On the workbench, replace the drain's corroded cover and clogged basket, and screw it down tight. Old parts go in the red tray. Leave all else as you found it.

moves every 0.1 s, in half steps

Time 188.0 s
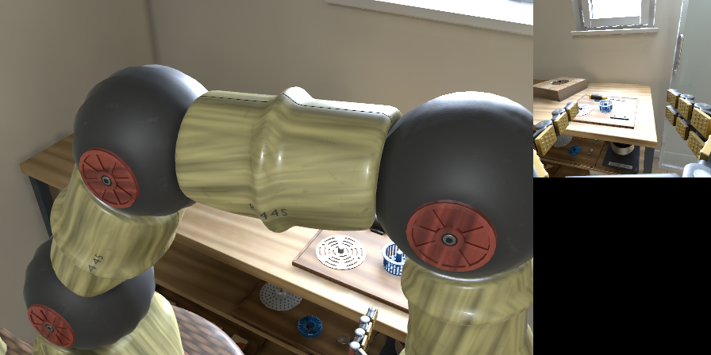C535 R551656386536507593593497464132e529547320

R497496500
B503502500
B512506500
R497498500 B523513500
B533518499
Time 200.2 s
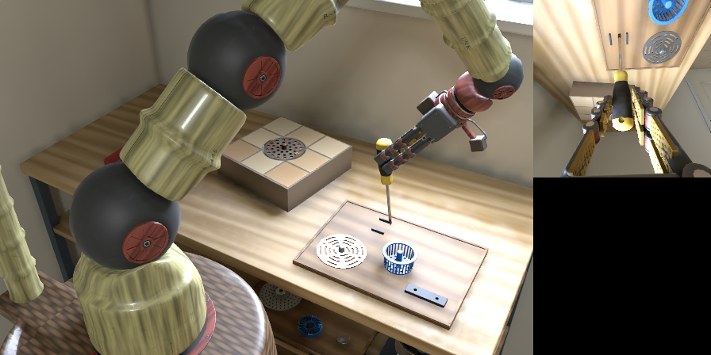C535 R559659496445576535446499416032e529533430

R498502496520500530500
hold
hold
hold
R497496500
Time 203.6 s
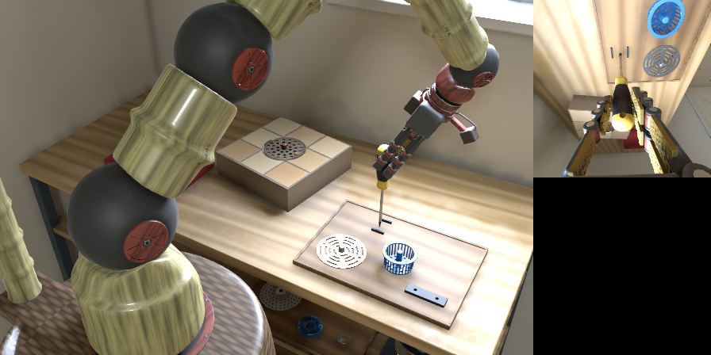C535 R559662497463590523446500416031e523529433

R497506500479500467500
R494508498481500466500
R494508498479500467500
R492510497478500466500
R494510498479500467500
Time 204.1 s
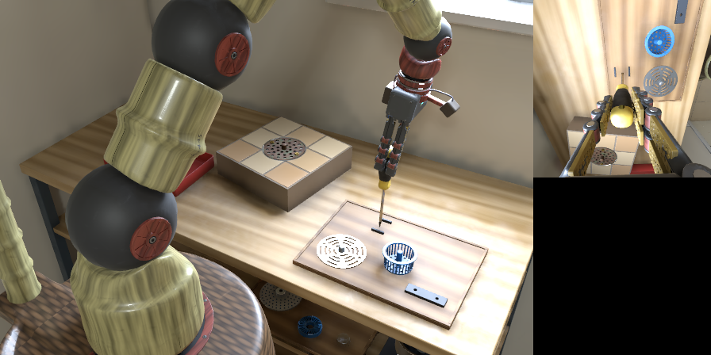C535 R559661497490599507446500416031e511522437

R494510495485500477500
hold
R498512493
hold
R498512493499500502490
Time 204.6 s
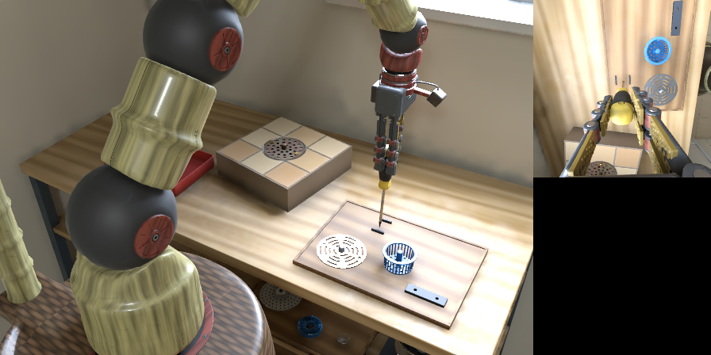C535 R559661498500600500446500416031e507521439

hold
R496510495
hold
hold
R496510492
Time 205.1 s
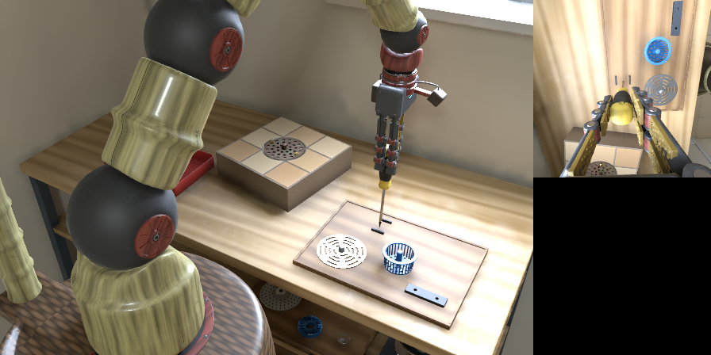C535 R559661498500600500446500416031e507521439

R496506492
R496484492
R495454496500502500500
R489418504500516500500
R477402515503534500500
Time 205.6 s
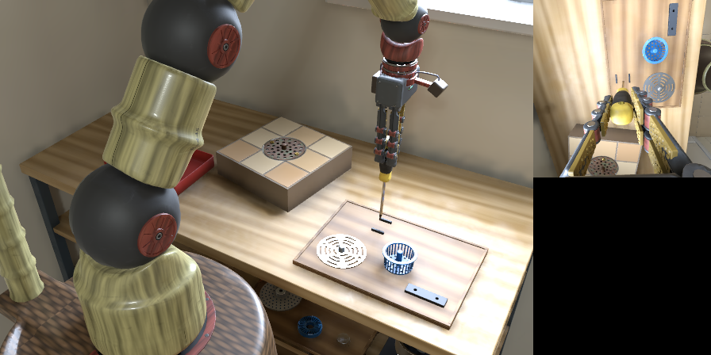C535 R559656498500600500445501416031e504517436

R449414539506558499500
R422440565507578500500
R407470578508592503500
R407488583509602504500
R410496578511606506500
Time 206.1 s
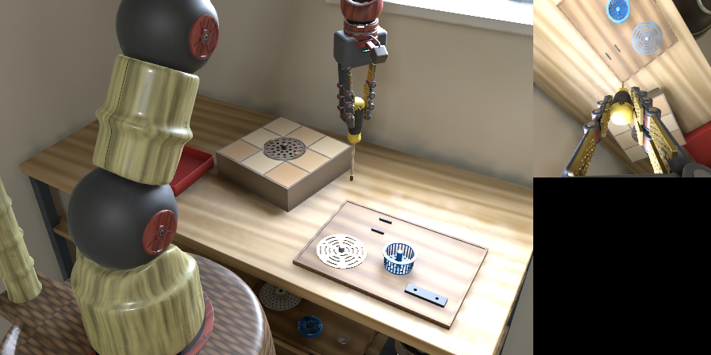C535 R540641514503600505404504473031e491511437

R415496571512606507500
R417494568514606508500
R418494567516606509500
R420496568516604512500
R420498568516604512500
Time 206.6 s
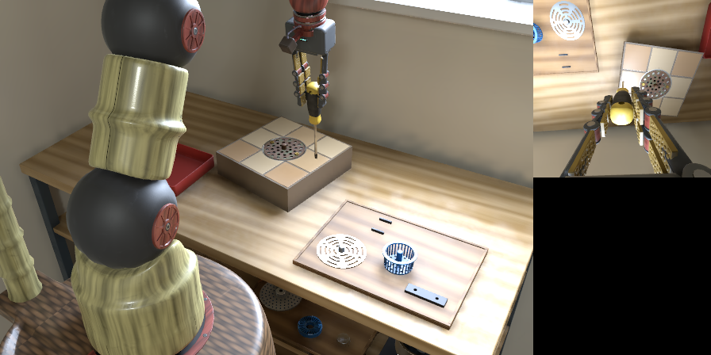C535 R521640531506599512416498554031e481512443

R418498571517606515500
R414496573517604515500
R410496575517602517500
R407494578517598517500
R415498571515582516500
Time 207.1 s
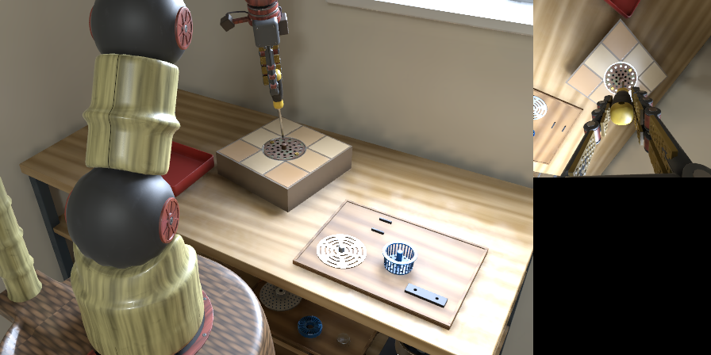C535 R496640553509598519501481598031e471516452

R425502561513564512500
R445510544510544510500
R464518528507528508500
R483514513504514505500
hold
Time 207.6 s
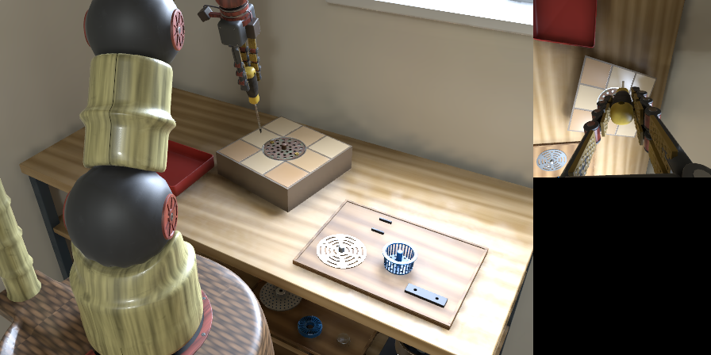C535 R484644564509597522537476590031e465521459

hold
hold
hold
hold
R501496496
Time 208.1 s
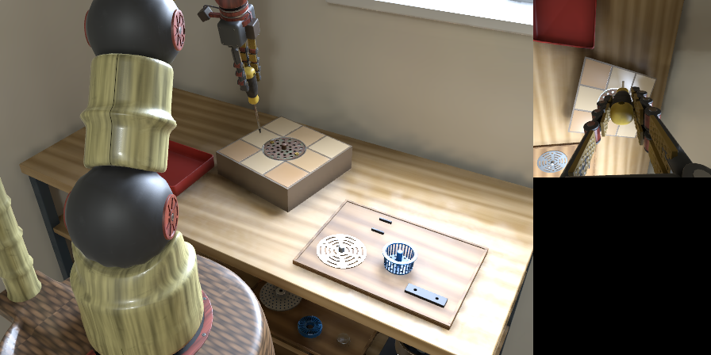C535 R483644564509597523537476589031e465521459

R502494494
hold
hold
hold
hold
R513498485
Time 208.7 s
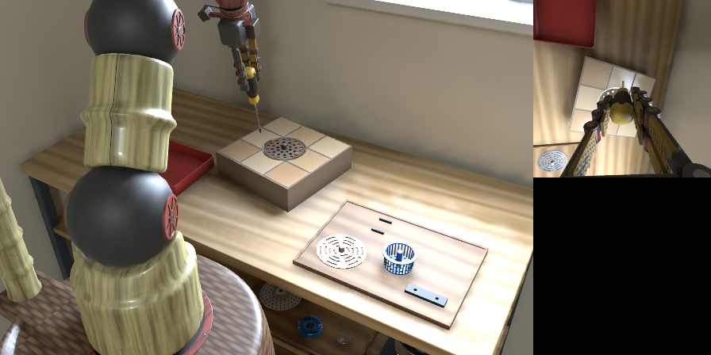C535 R484644564509597523537476589031e466521458

R526500475
R535500469
R536500472
R528502476
R517504483
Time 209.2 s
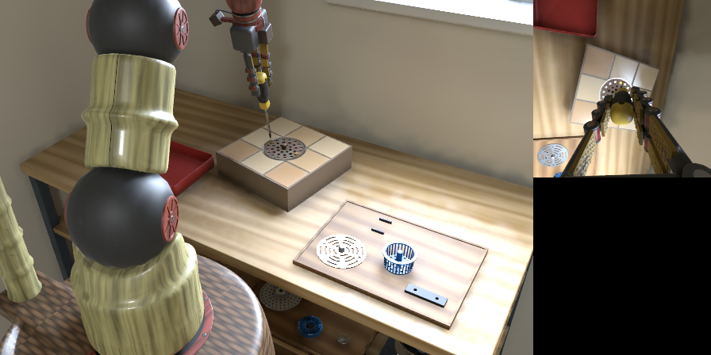C535 R491645558509597523537475589031e469519455

R508502489
hold
R501496496
hold
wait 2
R500496497501500498500
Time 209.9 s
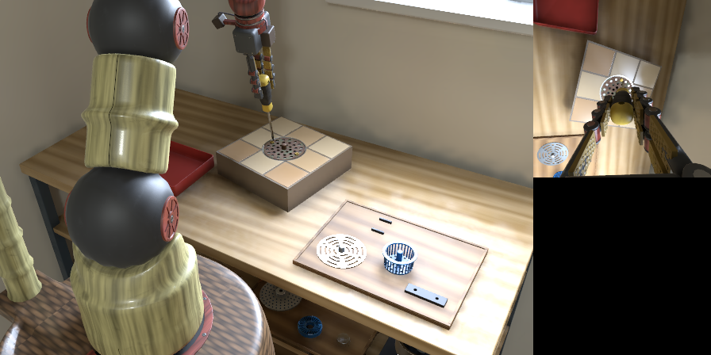C535 R492646557509597523537476589031e469519455

R497496498
R497498498501500498500
R498500496
R501504496
R501496496
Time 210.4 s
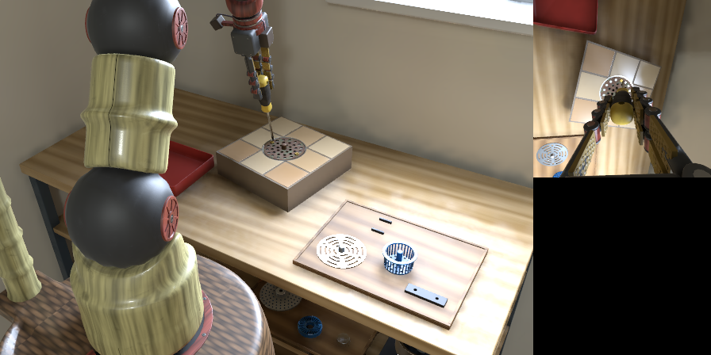C535 R491646557510597523537475589031e469519455

hold
R501496498
hold
hold
hold
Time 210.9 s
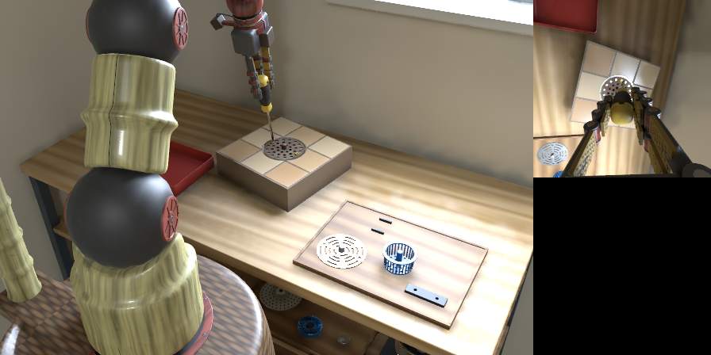C535 R491646557510597523537475589031e469519455

hold
R499496494
R499498492
R497498490
R498498489
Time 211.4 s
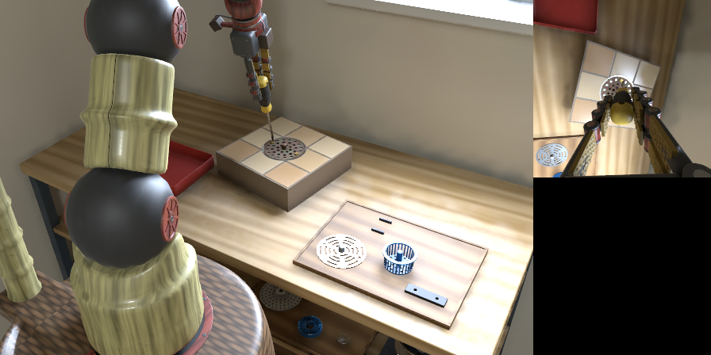C535 R491647556510596524537474589031e469518454

R498498489
R499500492
R499498492
R499498492497500500500
R501498496
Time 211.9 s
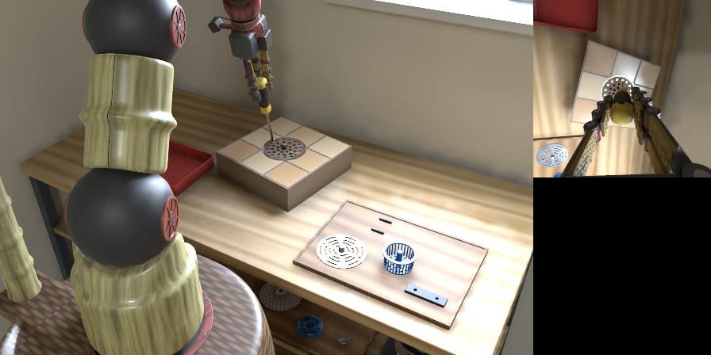C535 R491647555511596525537473589031e468518453

R501496498
R503496500
hold
hold
hold
R504498495497492500500
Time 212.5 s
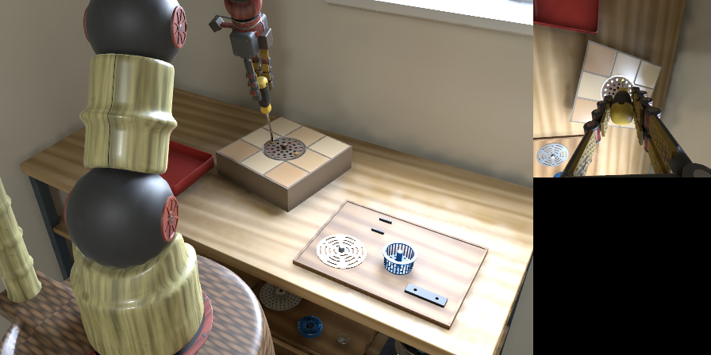C535 R491647556510597524537474589031e468518454

R510498493497476500500
R516498492497464500500
R519500491498460499500
R519500491498460499500
R519500494498460499500
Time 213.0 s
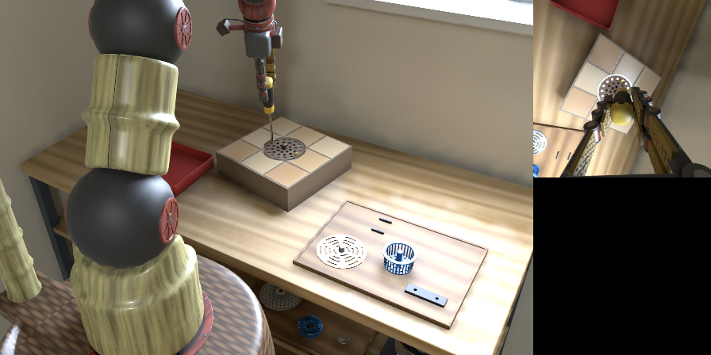C535 R494647555502597526510474596031e473518453

R520500497497460498500
R520500497497458498500
R518500499500458497500
R518500499500460497500
R516500502498460496500
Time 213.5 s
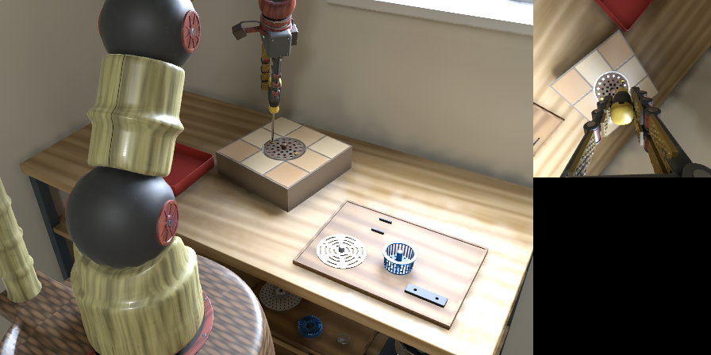C535 R499647555492597524476475594031e478520454

R516498505495460496500
R514498511495460496500
R510498513495460494500
R507498515493458492500
R504498515493458492500
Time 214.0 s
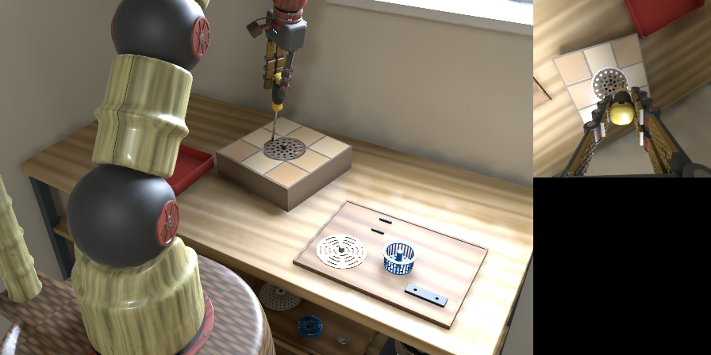C535 R502646557487598517447479582031e482526459

R504498515495458494500
R502500514496460492500
R498498513496460492500
R496500512496460492500
R496500509499468494500
